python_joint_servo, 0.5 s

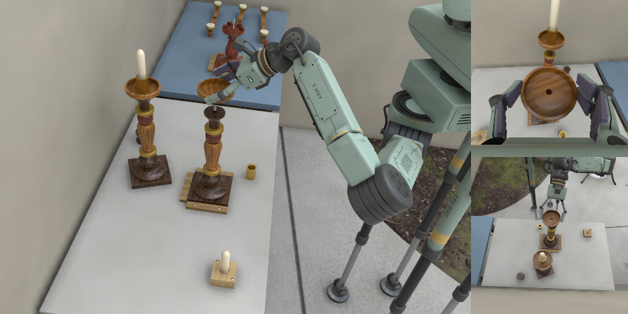R joints -53 102 54 124 97 77 -55, 704 -154 366, 68 -38 -63, -43 -90 8, 92. Torso joints 602. Camera 893 771 978, -20 -72 -66, -98 21 7
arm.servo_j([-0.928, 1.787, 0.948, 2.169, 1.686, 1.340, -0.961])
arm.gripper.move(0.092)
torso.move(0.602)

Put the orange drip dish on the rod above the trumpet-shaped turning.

arm.servo_j([-0.944, 1.772, 0.962, 2.185, 1.701, 1.335, -0.963])
arm.gripper.move(0.082)
